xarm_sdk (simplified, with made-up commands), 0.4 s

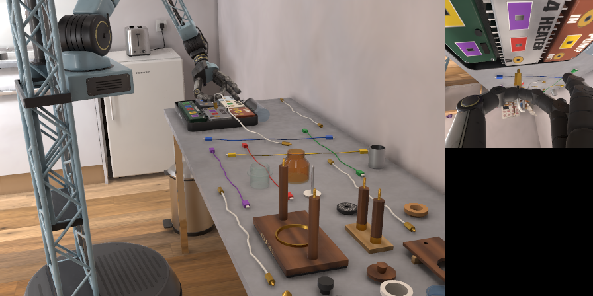R 565 108 120, -3 -70 -71, 96 -22 17, 0, tips 0 -12 159, 30 95 176, 0 6 161, -30 95 177. Base. Camera -250 -1659 599, 41 85 -33, 90 -44 -3
arm.set_servo_cartesian([565.2, 107.8, 120.3, 166.2, 42.7, 67.9])
arm.set_gripper_position(0)
arm.move_thumb(0.0, -12.5, 158.9)
arm.move_index(30.3, 94.5, 176.5)
arm.move_middle(0.0, 6.3, 161.4)
arm.move_ring(-30.3, 94.9, 176.5)
base.move(0.0, 0.0, 0.0)

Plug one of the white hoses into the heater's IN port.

arm.set_servo_cartesian([567.6, 112.6, 100.7, 165.9, 43.2, 67.7])
arm.move_thumb(0.0, -4.5, 153.2)
arm.move_index(30.3, 94.4, 176.6)
arm.move_middle(0.0, -7.1, 152.7)
arm.move_ring(-30.3, 94.5, 176.7)
base.move(0.1, 0.0, 0.0)
